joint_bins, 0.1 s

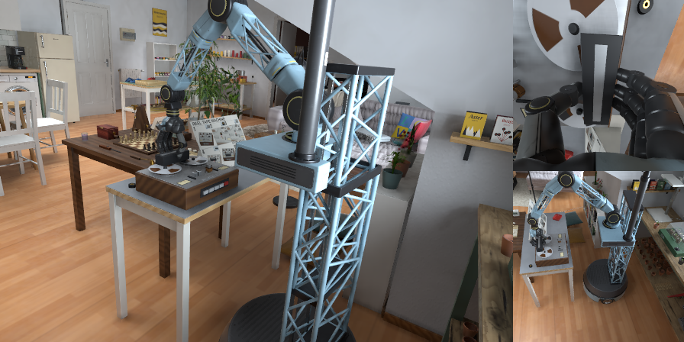R joints -1 46 2 99 -2 36 -3, 747 29 160, -1 0 -100, 99 12 -1, 48, tips 0 -37 175, 30 35 178, 0 35 178, -30 35 178. Torso joints 592. Base. Camera -507 1002 630, 57 -75 -33, -78 -63 8

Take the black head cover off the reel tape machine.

128 128 128 128 128 128 128 56 128 128 128 128 128 128 128 128 128 128 128 128 128 128 128 128
